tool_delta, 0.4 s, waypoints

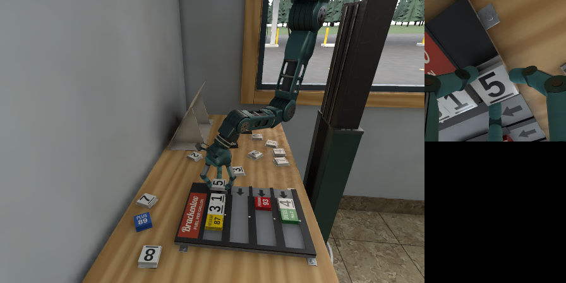R 16 529 682, 0 100 0, 92 0 40, 50, tips 0 -34 152, 25 14 152, -32 19 152. Base. Camera 573, -1 47 89, 100 1 0

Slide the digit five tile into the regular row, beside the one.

R499503512500500500485t500513496i492496497m517488494
